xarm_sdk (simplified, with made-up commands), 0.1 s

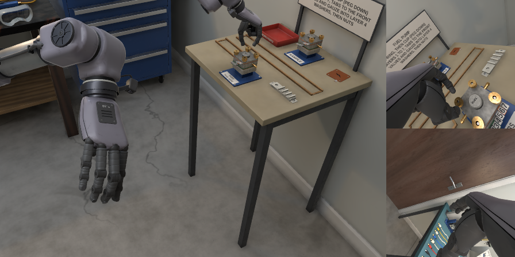R 339 -368 292, -13 -48 -87, 90 -42 10, 96, tips 15 -12 123, 26 105 124, 5 106 125, -16 106 122, -40 102 103. L 244 543 122, 0 -1 -100, -77 -64 0, 15, tips 15 -25 124, 22 -67 125, 5 -43 74, -11 -40 66, -27 -38 60. Base. Camera 700 -662 797, -37 65 -66, 86 52 3
right.set_servo_cartesian([338.7, -368.1, 291.6, 173.6, 29.3, 62.2])
right.set_gripper_position(850)
right.move_thumb(15.0, -12.1, 123.1)
right.move_index(25.9, 105.4, 124.4)
right.move_middle(5.0, 106.3, 125.3)
right.move_ring(-16.1, 106.2, 121.7)
right.move_little(-39.7, 102.0, 103.2)
left.set_servo_cartesian([244.1, 543.4, 121.7, 179.9, -0.4, -50.1])
left.set_gripper_position(133)
left.move_thumb(14.7, -25.3, 124.1)
left.move_index(22.3, -67.3, 125.4)
left.move_middle(5.0, -43.3, 74.0)
left.move_ring(-11.3, -40.1, 66.0)
left.move_little(-27.0, -37.5, 59.7)
base.move(0.0, 0.0, 0.0)

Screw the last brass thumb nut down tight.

right.set_servo_cartesian([338.6, -368.0, 291.5, 173.7, 29.2, 62.3])
right.move_thumb(15.0, -12.0, 123.1)
left.set_servo_cartesian([244.2, 543.1, 121.8, 179.9, 0.2, -45.2])
left.move_thumb(14.8, -24.9, 124.2)
left.move_index(22.2, -67.2, 125.4)
left.move_middle(5.0, -43.4, 73.8)
left.move_ring(-11.3, -40.1, 66.7)
left.move_little(-27.0, -37.5, 60.0)
